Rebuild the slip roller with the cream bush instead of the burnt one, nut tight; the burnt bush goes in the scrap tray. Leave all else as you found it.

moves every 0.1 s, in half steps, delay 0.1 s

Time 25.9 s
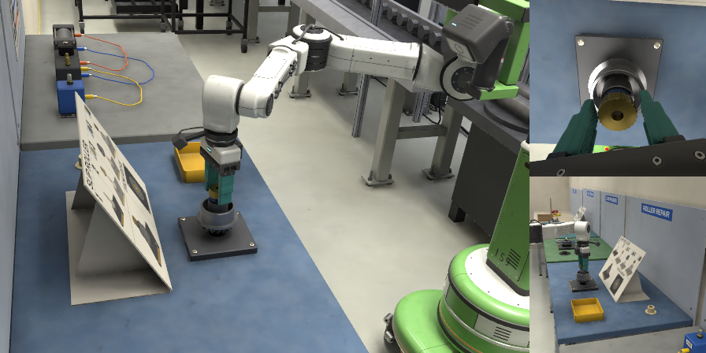C530 R490679539500600500470500595052e538615610

R501500502500622500500e502492504
R501504502500624500500
R500498500500624500500e500496500
R502496499500622500500
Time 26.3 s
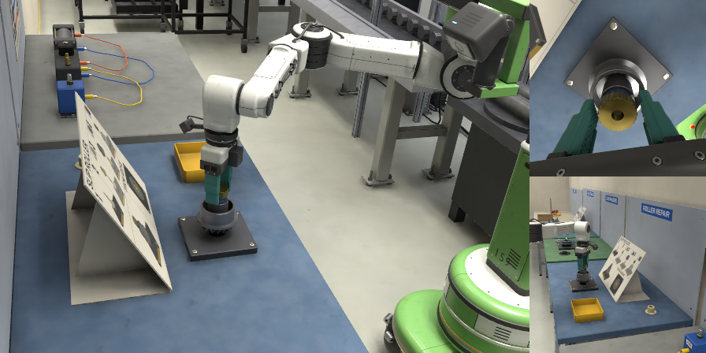C530 R491679539500600500556500583052e538614611

R500500500500622500500e499494498
R500502500500622500500e501488497
R500498500500622500500
R503498501500624500500
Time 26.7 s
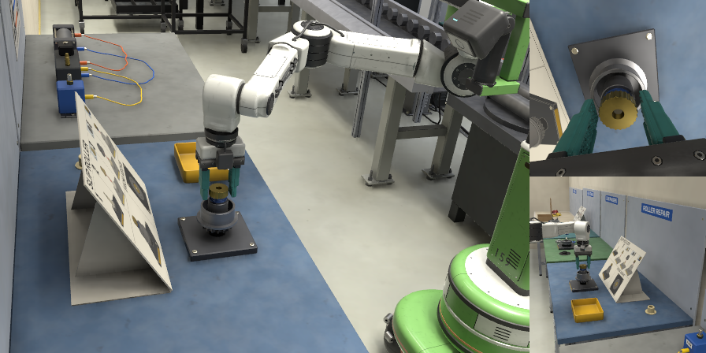C530 R491680539500600500600500509052e538613610

R500496500500624500500e501488497
R500500500500622500500
R500500500500622500500
R501500502500622500500e500494500
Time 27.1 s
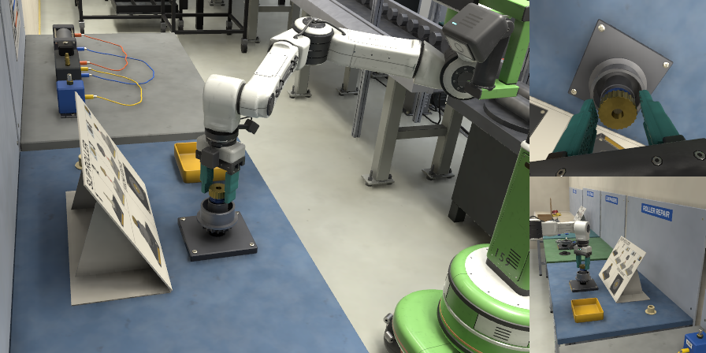C530 R491679539499600500569500427052e538611610

R500500500500624500500
R500498500500624500500e501488497
R500500500500622500460
R500498500498622501460e502484499
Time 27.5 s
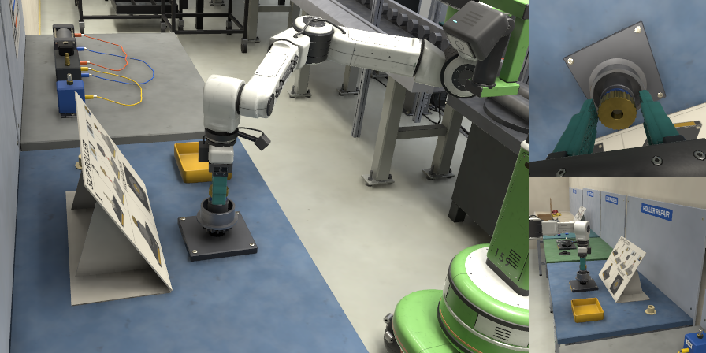C530 R491679539500600501486501401052e538610610

R502500499498614501460
R501498502500574500500
R500498500500520500500
R500498500500456500460e500500500
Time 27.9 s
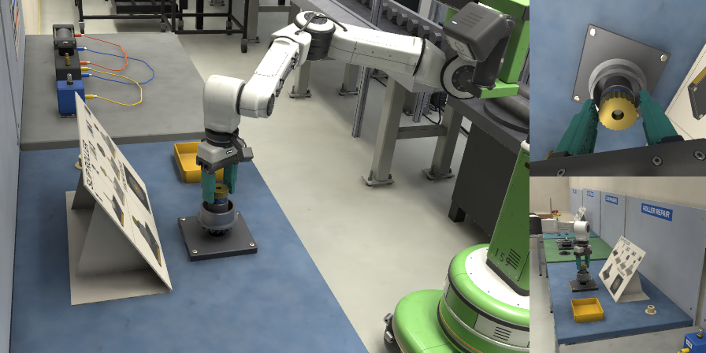C530 R491679539500600500428500430042e538608610

R502498499500406500490
R502498499500382500490e499508503
R502498499500376500490
R500498500500376500500e498510501
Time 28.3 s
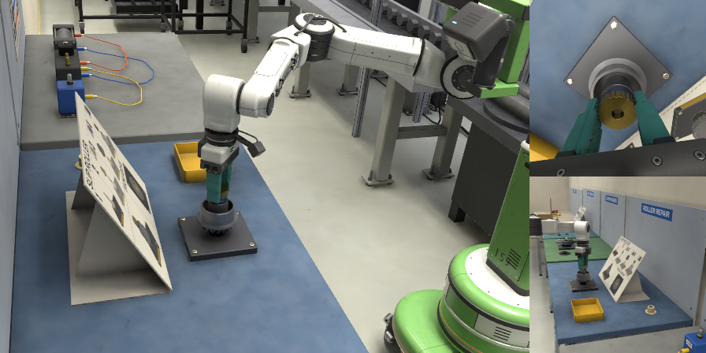C530 R491679539500600500487500401041e538610610

R500498500500378500500
R500498500500378500500e500504500
R500498500500378500500
R500498500500378500500e500504500
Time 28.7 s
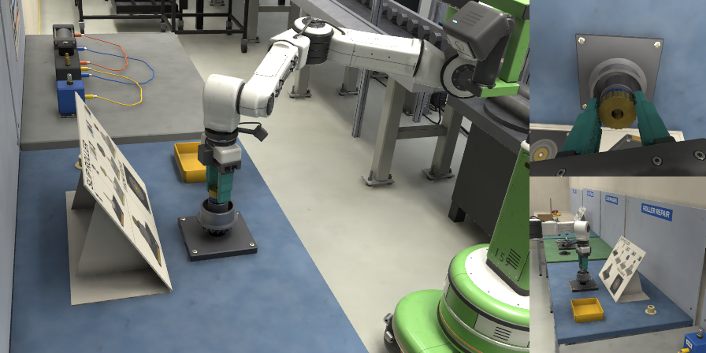C530 R491679539500600500569500428041e538612610

R500498500500378500500
R500498500500378500500e500504500
R500498500500378500500
R500498500500378500500e500504500
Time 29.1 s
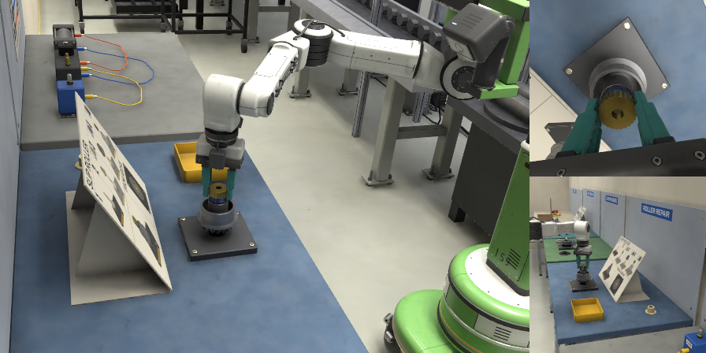C530 R491679539500600500600500509041e538613611

R500498500500378500500
R500498500500378500500e500502500
R500498500500378500500
R500498500500378500500e501502502
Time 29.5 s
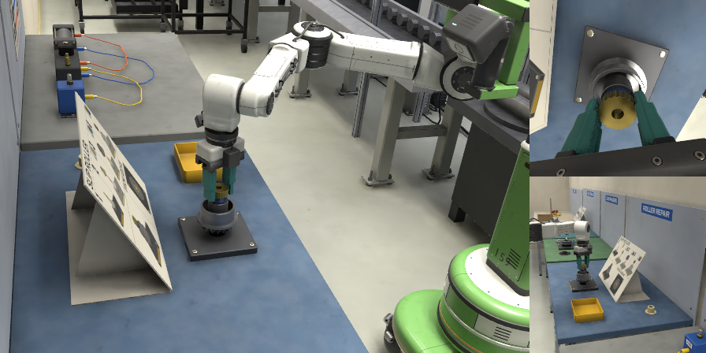C530 R491679539500600500556500583041e538614611

R500498500500378500500
R500498500500378500500e500502500
R500498500500378500500
R500498500500378500500e500504500
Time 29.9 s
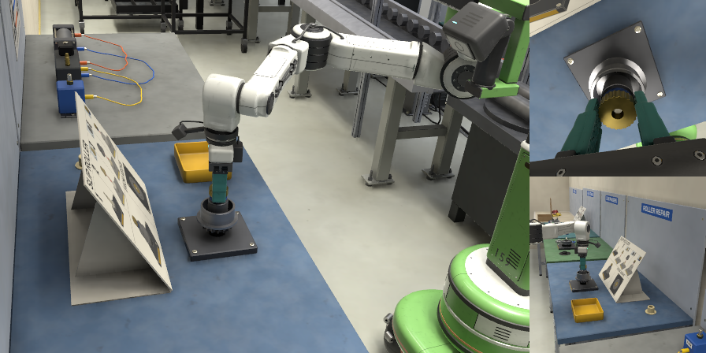C530 R491679539500600500481500598041e538615611

R500498500500386500512
R500498500500424500500
R500498500500466500500
hold
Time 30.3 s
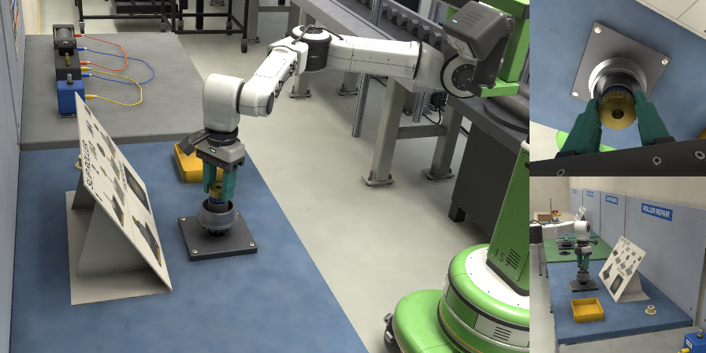C530 R491679539500600500418500557044e538616611

R500500500500498500500
hold
hold
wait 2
R502500499500550500500e499494498
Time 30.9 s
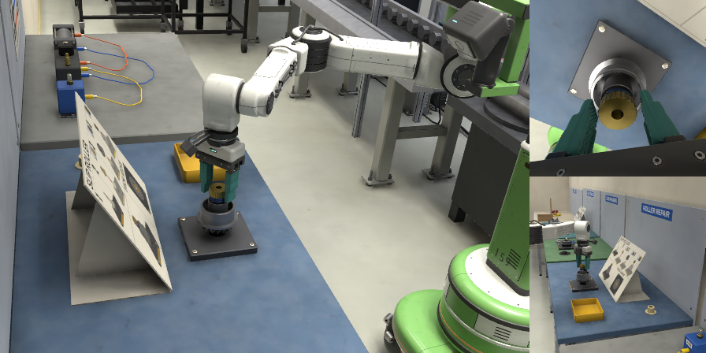C530 R491679539500600500416500555053e538616611

R502500499500600500500
R500500500500622500500e502492499
R501500502500622500500
R500496500500622500500e500492500
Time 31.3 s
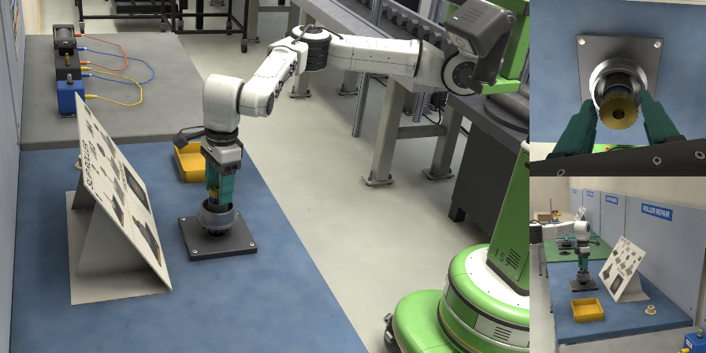C530 R491679539500600500470500595053e538616611

R500496500500622500500
R500500500500624500500e499494498
R501502502500624500500
R500498500501622502500e502488499
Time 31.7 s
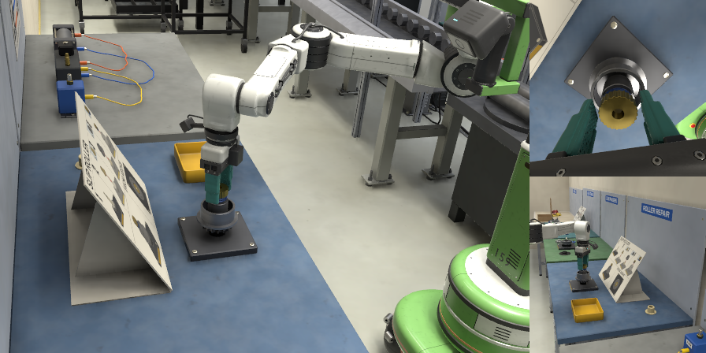C530 R491679539500600500556500583053e538614611

R500498500500622500500
R502498499500622500500
R501498502500624500500e499490498
R500500500500624500500
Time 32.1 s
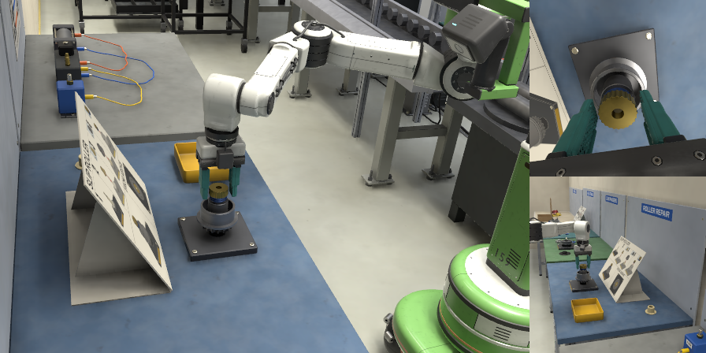C530 R491679539500600500600500508053e538613611

R500498500500622500500e501488497
R500502500499622498500
R500498500500622500500e501490497
R500498500500622500500
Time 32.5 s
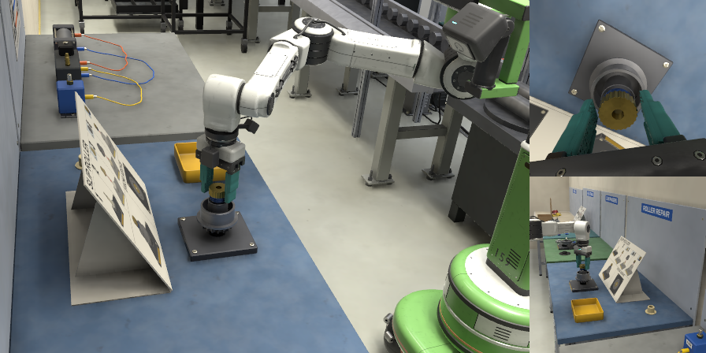C530 R491679539500600500568500427053e538611610

R502498499500622500500e502488499
R500500500500624500500
R500498500500624500460e502488499
R500500500500622500460
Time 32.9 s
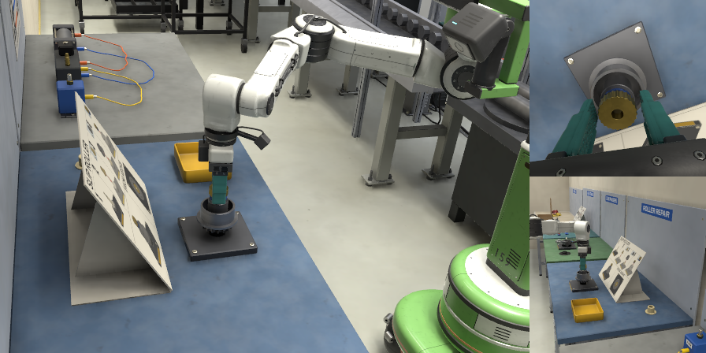C530 R491679539500600500485500401053e538609610

R500500500500614500460
R500500500500574500460e503490501
R502498499498520501460
R502498499498454501490
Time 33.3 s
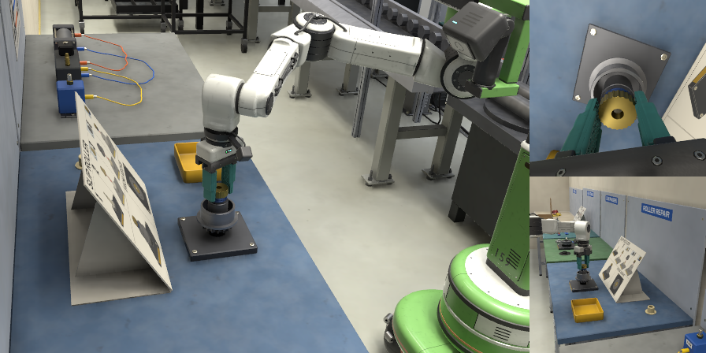C530 R491679539500600500428500431041e538607609

R502498499500406500490
R502498499500382500490e499510503
R502498499498376501500
R502498499498376501500e500504504
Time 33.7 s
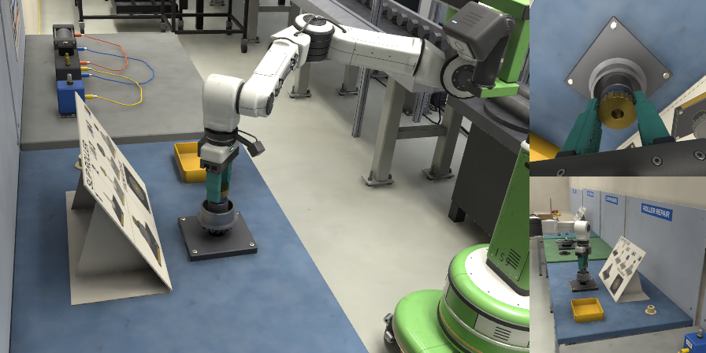C530 R491679539500600500486500401041e538610610

R502498499500378500500
R502498499500376500500e499510503
R502498499500376500500
R500498500500378500500e501504502
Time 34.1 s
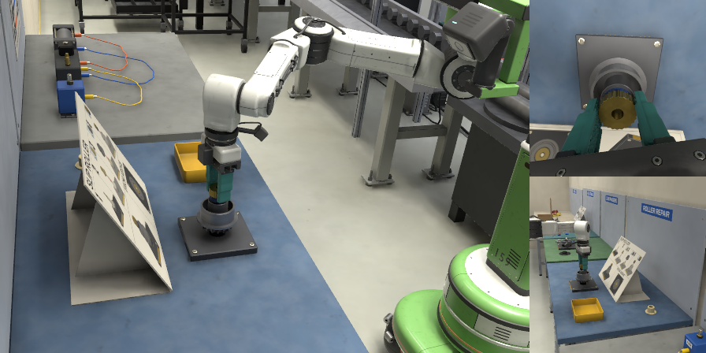C530 R491679539500600500569500428041e538612610

R501498502500378500500
R501498502500378500500e498508501
R500498500500378500500
R500498500500378500500e499500498
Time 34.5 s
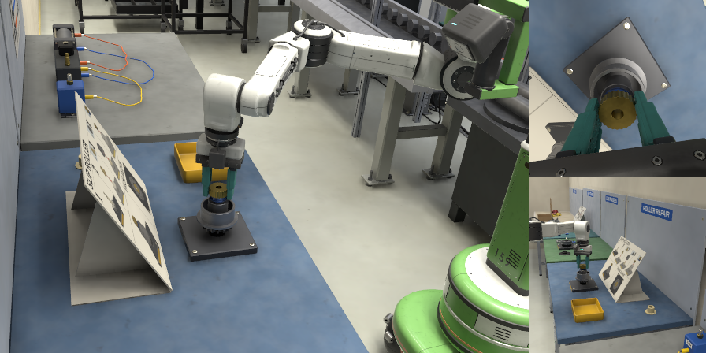C530 R491679539500600500600500508041e538614611

R500498500500378500500
R500498500500378500500
R500498500500378500500e499502498
R500498500500378500500
